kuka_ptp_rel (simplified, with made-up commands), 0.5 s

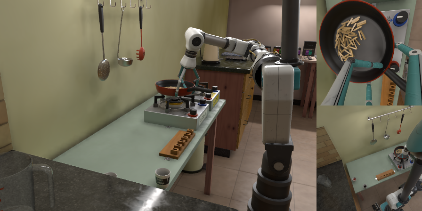R joints 120 84 -98 114 -96 95 63, 478 -425 958, 24 -15 -96, -79 54 -28, 101, tips 0 37 172, 58 32 199, -59 32 200. Torso joints 262. Camera 142 1017 1357, 29 -90 -31, -95 -31 1

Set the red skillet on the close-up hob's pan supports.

PTP_REL {A1 -0.08, A2 -0.10, A3 0.05, A4 -0.05, A5 -0.06, A6 0.24, A7 -0.05}
GRIP(86.5)
